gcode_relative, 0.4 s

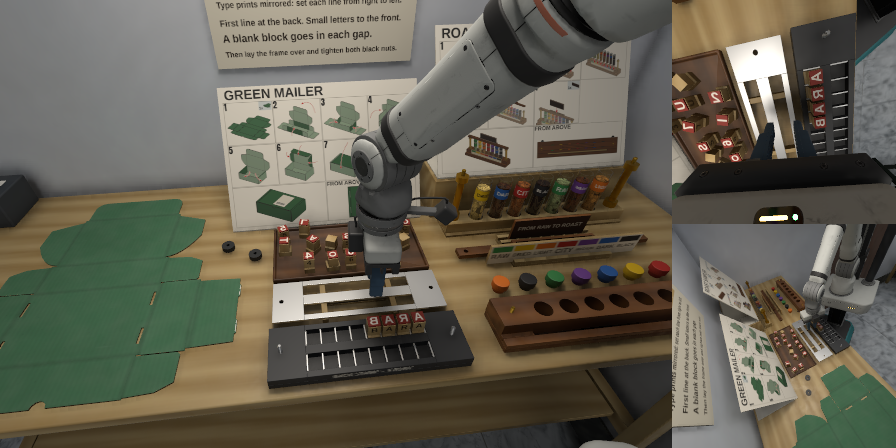R 494 -38 76, 0 1 -100, -77 64 0, 27. Base. Camera 225 261 521, 60 -49 -63, -64 -77 -1

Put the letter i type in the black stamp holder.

G91 G1 X57.5 Y-57.4 Z-5.8 A-0.3 B0.3 C-8.7 S26.8
